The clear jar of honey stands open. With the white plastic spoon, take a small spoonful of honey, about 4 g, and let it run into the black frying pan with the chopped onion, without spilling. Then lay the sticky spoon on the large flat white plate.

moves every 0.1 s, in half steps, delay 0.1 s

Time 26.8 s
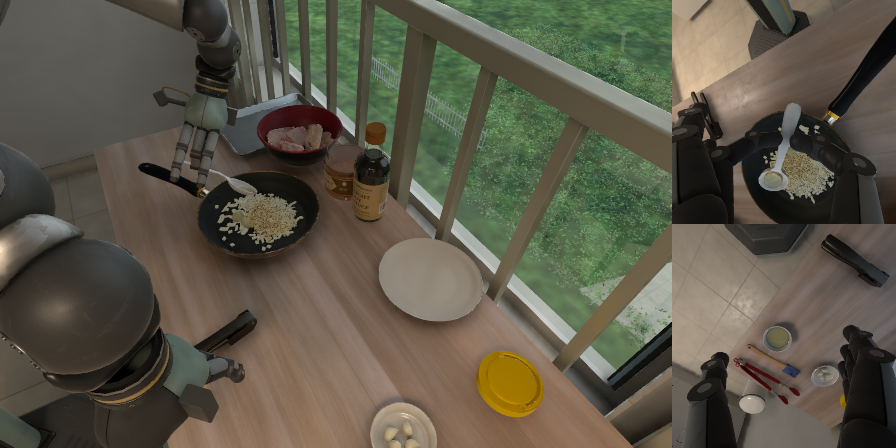C546 R467610283499600500528501596126t500425645i523574647m500574647r477574647e400530246 L437628412470585456487542590007t500515629i523413640m500491631r477413640e388533425

L495490488478482526500e559502474
L501490493478482526500e571498463
L505488494479484524500
L508488494479482524500
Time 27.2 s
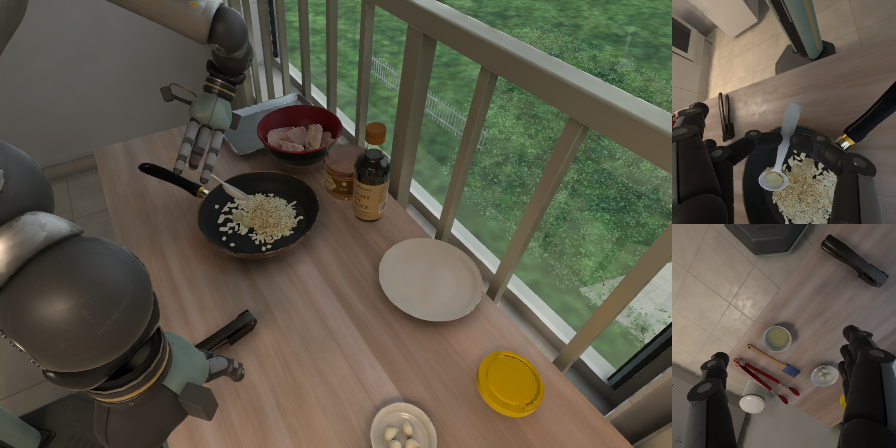C546 R467609283499600500528501596126t500425645i523574647m500574647r477574647e400529246 L436626409462570439467551579007t500515629i523413640m500491631r477413640e400533420

L507488495481482526500
L508490496481480526500
L510490495482480524500e535532493
L510492495483480523500e515532510
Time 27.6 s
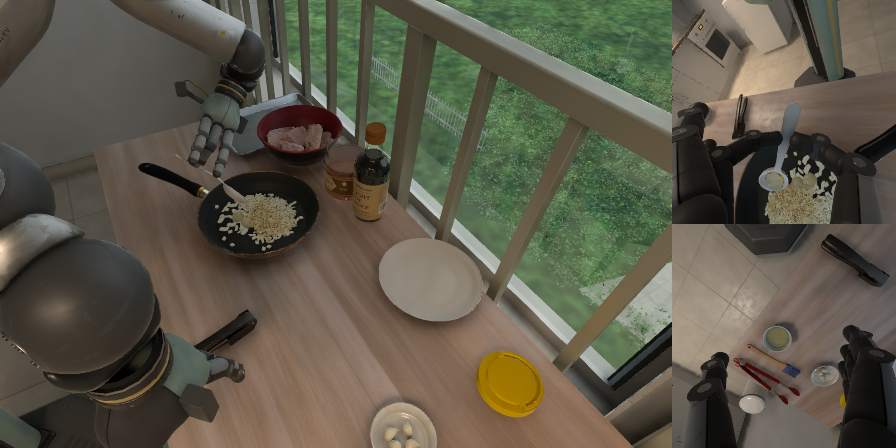C546 R468610283499600500528501596126t500425645i523574647m500574647r477574647e400529246 L439623408460552425447553566007t500515629i523413640m500491631r477413640e413537413

L505492497486482520500e503528518
L504492498491486514500e497522519
L503492497494490508500e496516515
L504492495495492506500e497512510
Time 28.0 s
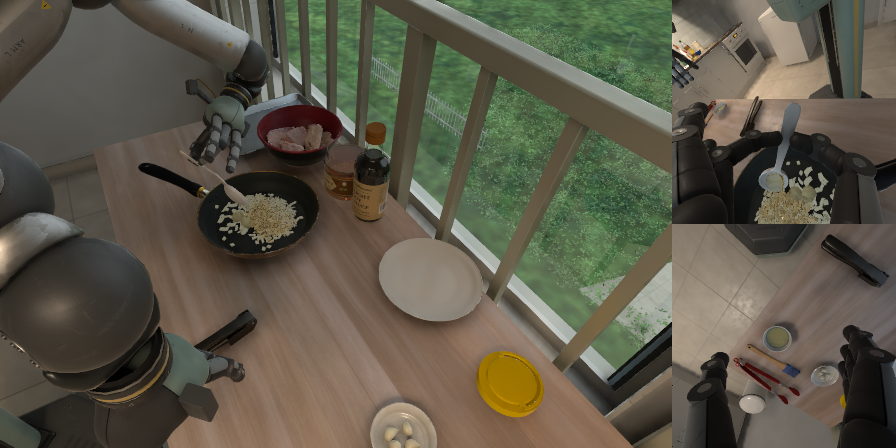C546 R467609283499600500528501596126t500425645i523574647m500574647r477574647e400529246 L441622407463539415431550553007t500515629i523413640m500491631r477413640e414542416

L503494497495492509500e496516515
L501496498495492509500
L501494498496492507500
L503494497495492506500e491512514
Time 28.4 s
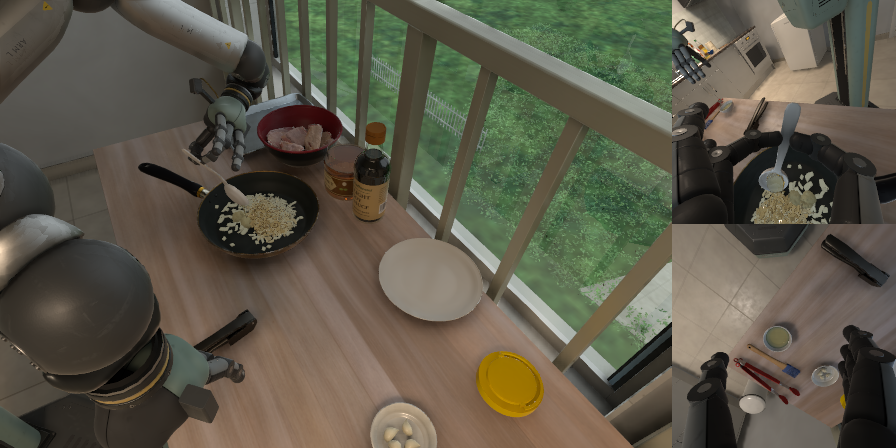C546 R467610283499600500528501596126t500425645i523574647m500574647r477574647e400530246 L442621407466534412426548547007t500515629i523413640m500491631r477413640e413544418

L501494496495492506500
L501494498498492506500e490512515
L501496498498492506500
L500496497498494506500e489514517
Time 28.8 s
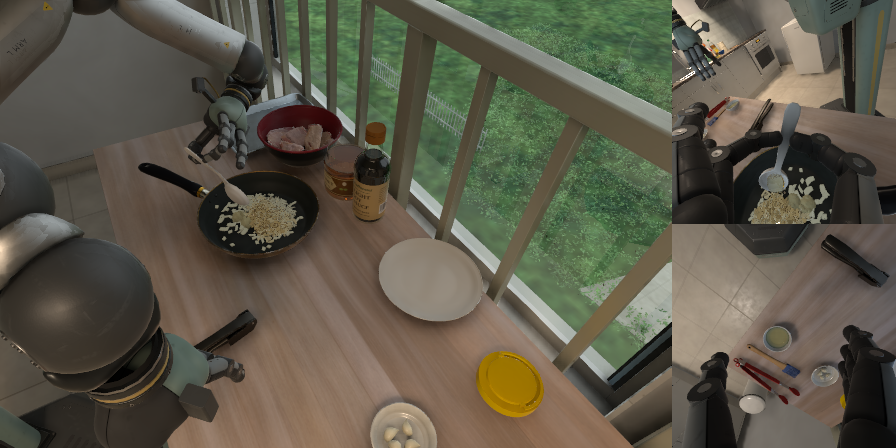C546 R467610283499600500528501596126t500425645i523574647m500574647r477574647e400529246 L443620407470529409420545541007t500515629i523413640m500491631r477413640e410545421

L500496497498494506500
L501494498496494505500
L501494498496494505500e493512512
L500496497499494504500
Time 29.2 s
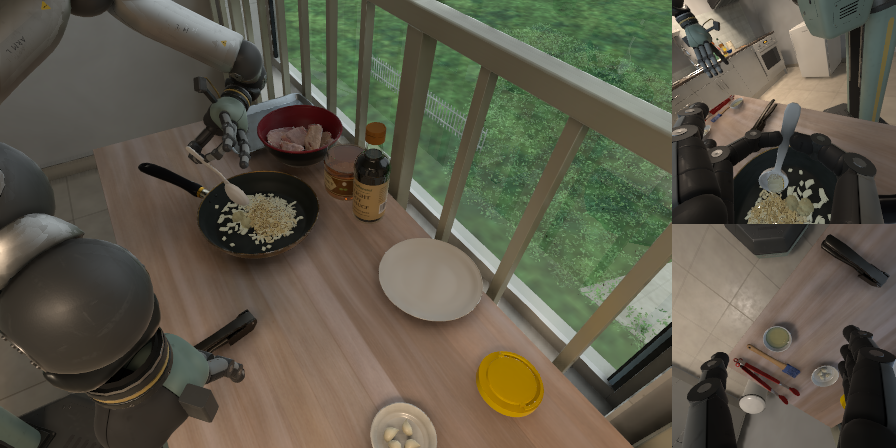C546 R467610283499600500528501596126t500425645i523574647m500574647r477574647e400530246 L444619407473525407417542536007t500515629i523413640m500491631r477413640e408547423

L500496497499496504500e488512514
L500496497499496504500e489510509
L498496499497496503500e491512511
L498496499e491510511
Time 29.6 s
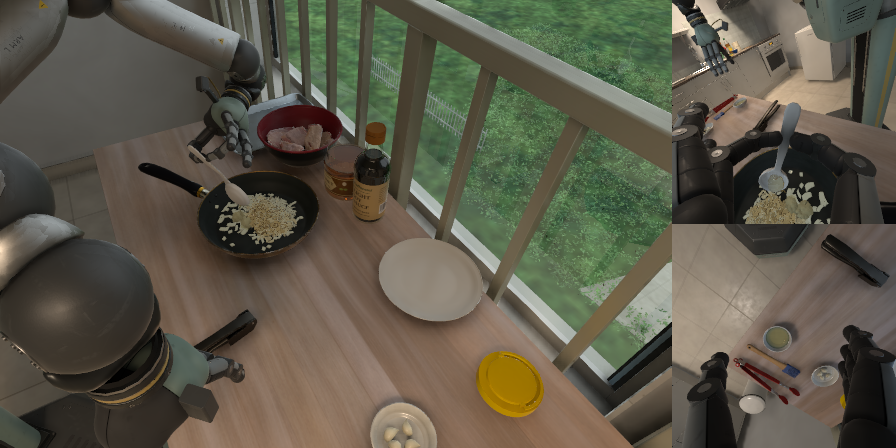C546 R467610283499600500528501596126t500425645i523574647m500574647r477574647e400530246 L445619406475523406414539533007t500515629i523413640m500491631r477413640e405549426

L498498499499498502500e492510509
hold
hold
hold
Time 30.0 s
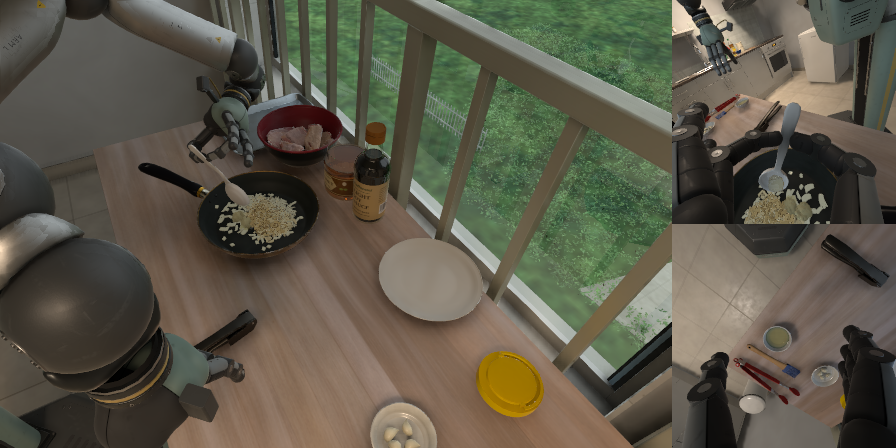C546 R467610283499600500528501596126t500425645i523574647m500574647r477574647e400530246 L445619406476522405413539531007t500515629i523413640m500491631r477413640e403550428

hold
hold
hold
hold
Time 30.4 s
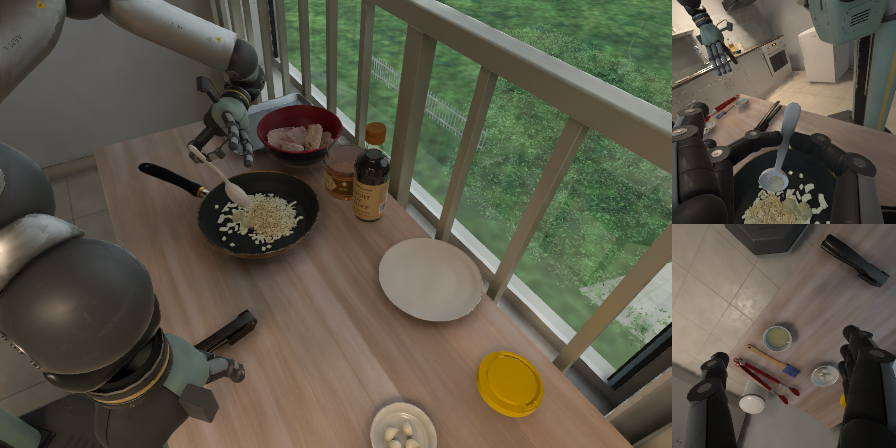C546 R467610283499600500528501596126t500425645i523574647m500574647r477574647e400530246 L445619406476522405413539531007t500515629i523413640m500491631r477413640e403550428

hold
hold
hold
hold
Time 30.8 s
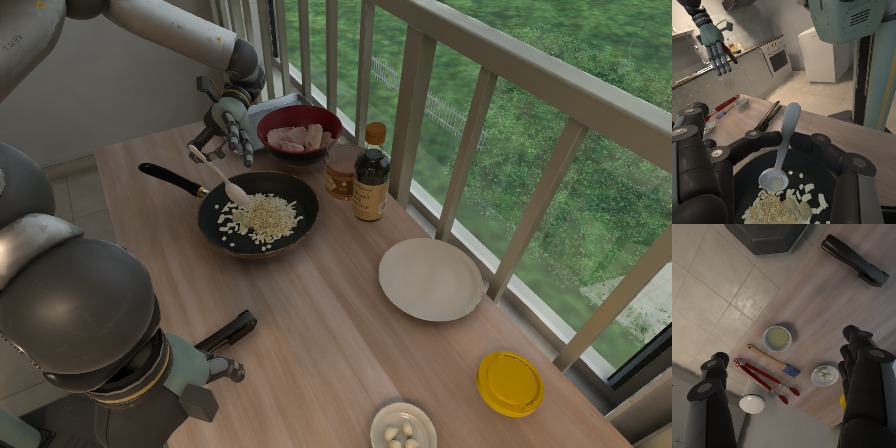C546 R467610283499600500528501596126t500425645i523574647m500574647r477574647e400530246 L445619406476522405413539531007t500515629i523413640m500491631r477413640e403550428

hold
hold
hold
hold
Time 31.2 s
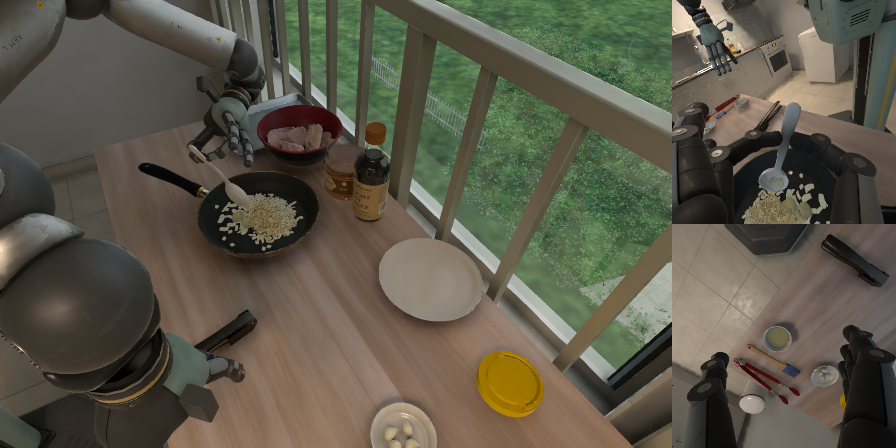C546 R467610283499600500528501596126t500425645i523574647m500574647r477574647e400530246 L445619406476522405413539531007t500515629i523413640m500491631r477413640e403550428

hold
hold
hold
hold
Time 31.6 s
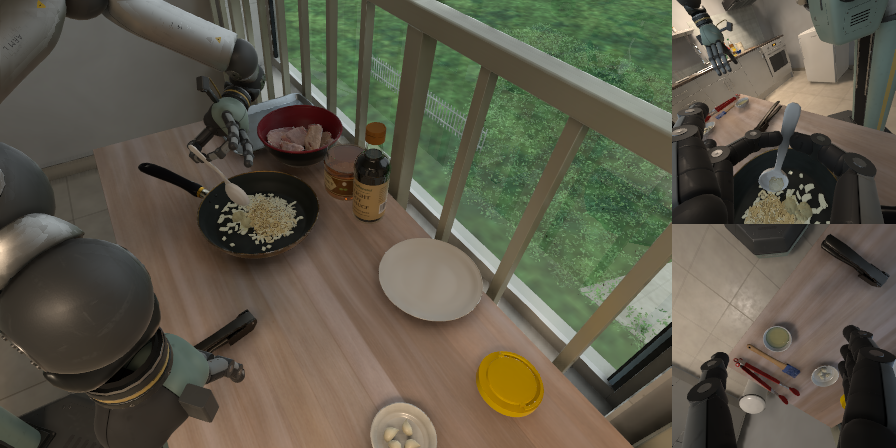C546 R467610283499600500528501596126t500425645i523574647m500574647r477574647e400530246 L445619406476522405413539531007t500515629i523413640m500491631r477413640e403550428

hold
hold
hold
hold
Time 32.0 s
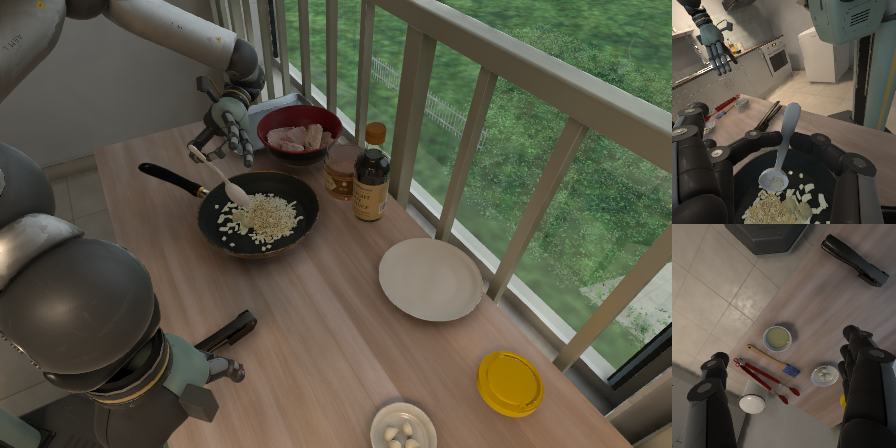C546 R467610283499600500528501596126t500425645i523574647m500574647r477574647e400530246 L445619406476522405413539531007t500515629i523413640m500491631r477413640e403550428

hold
hold
hold
hold
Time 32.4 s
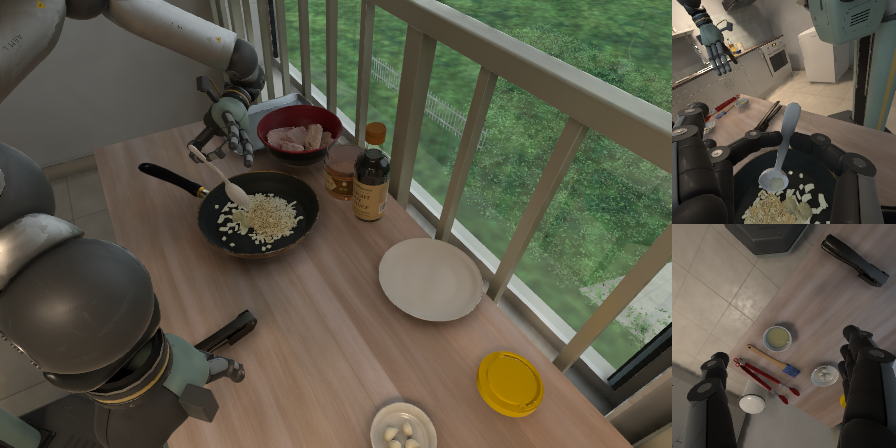C546 R467610283499600500528501596126t500425645i523574647m500574647r477574647e400530246 L445619406476522405413539531007t500515629i523413640m500491631r477413640e403550428

hold
hold
hold
hold
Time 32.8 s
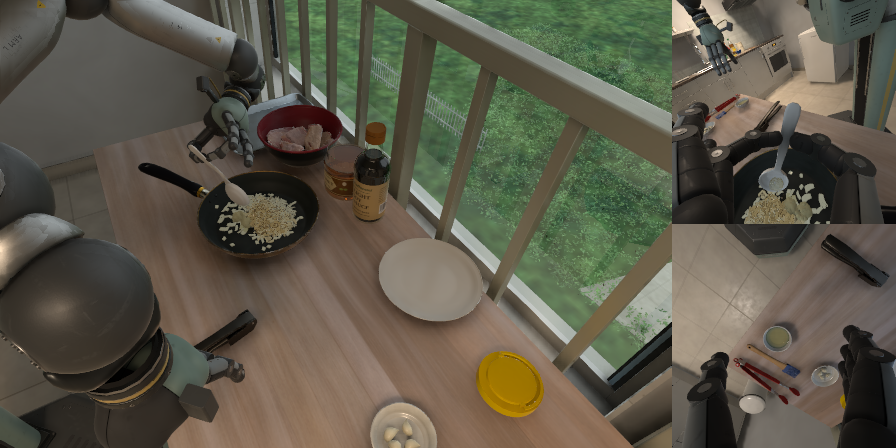C546 R467610283499600500528501596126t500425645i523574647m500574647r477574647e400530246 L445619406476522405413539531007t500515629i523413640m500491631r477413640e403550428

hold
hold
hold
hold
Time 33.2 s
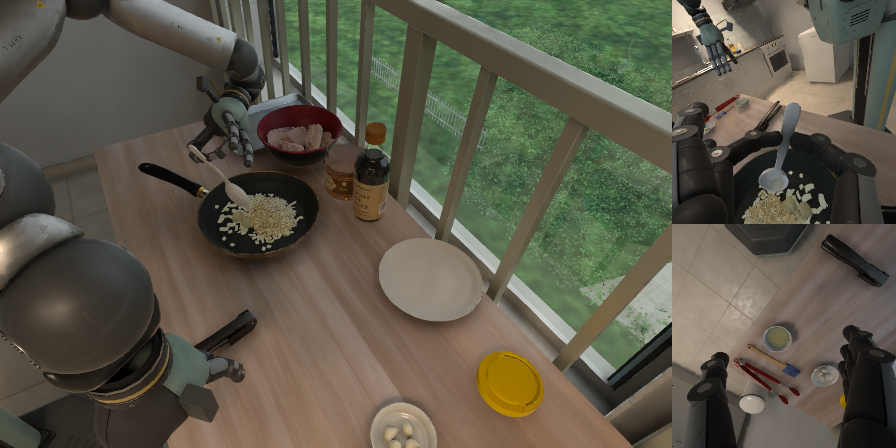C546 R467610283499600500528501596126t500425645i523574647m500574647r477574647e400530246 L445619406476522405413539531007t500515629i523413640m500491631r477413640e403550428

hold
hold
hold
hold
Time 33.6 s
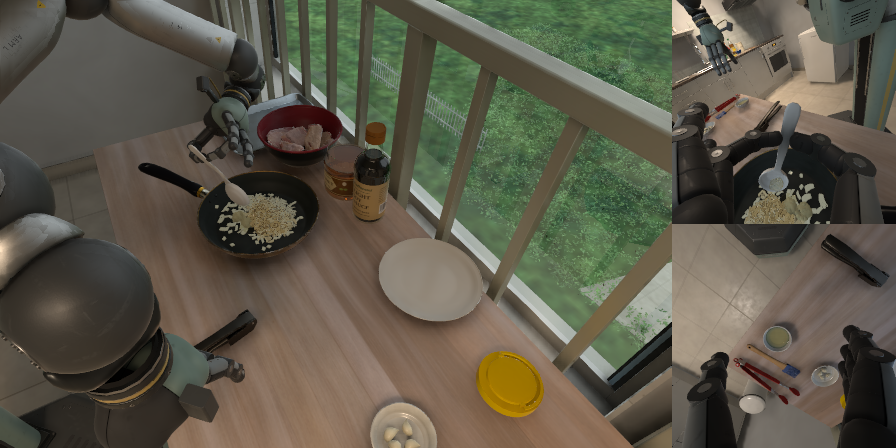C546 R467610283499600500528501596126t500425645i523574647m500574647r477574647e400530246 L445619406476522405413539531007t500515629i523413640m500491631r477413640e403550428

hold
hold
hold
hold
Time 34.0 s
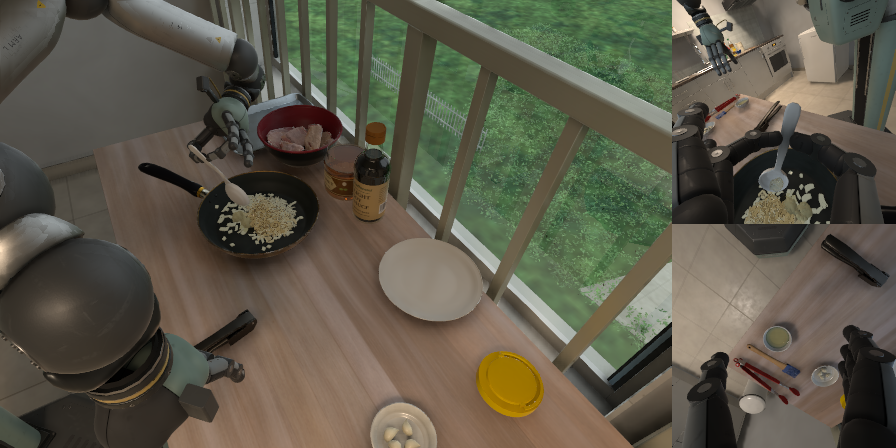C546 R467610283499600500528501596126t500425645i523574647m500574647r477574647e400530246 L445619406476522405413539531007t500515629i523413640m500491631r477413640e403550428

hold
hold
hold
hold
